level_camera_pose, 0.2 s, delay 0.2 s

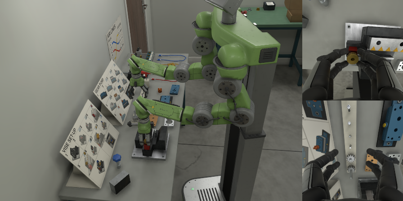R -160 1065 1518, 0 100 -1, 99 -1 -16, 69, tips 18 -43 147, 18 43 147, -18 43 147, -18 -43 146. L -104 1081 1104, 1 100 0, 13 0 99, 21, tips 18 18 147, 18 -18 146, -18 -18 146, -18 18 146. Base. Camera 1196, -4 59 81, 100 7 0
R460766630500600499599499484069t500500500i500500500m500500500r500500500 L474770526501600500513500599021t500500500i500500500m500500500r500500500 B500500500

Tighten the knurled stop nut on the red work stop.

R460766630500600500599499484070 L474770526500600500513500599017t500497500i500503500m500502500r500498500
